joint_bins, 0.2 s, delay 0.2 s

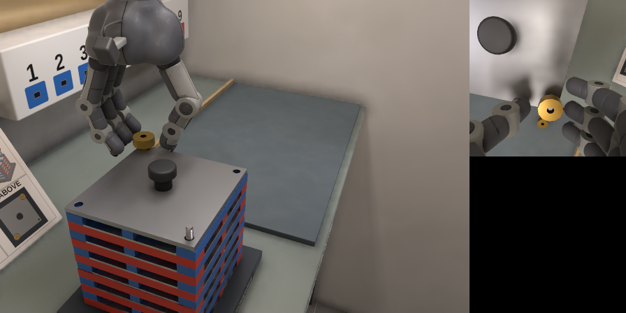R joints 10 39 43 82 -51 83 -12, 644 188 203, 0 0 -100, 91 41 0, 40, tips 0 -33 176, 30 29 178, 0 30 178, -30 30 178. Torso joints 764. Base. Camera 270 530 462, 47 -72 -51, -82 -57 4

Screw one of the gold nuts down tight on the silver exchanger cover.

135 133 141 127 116 133 57 66 128 128 128 128 128 128 128 128 128 128 128 128 127 128 128 128
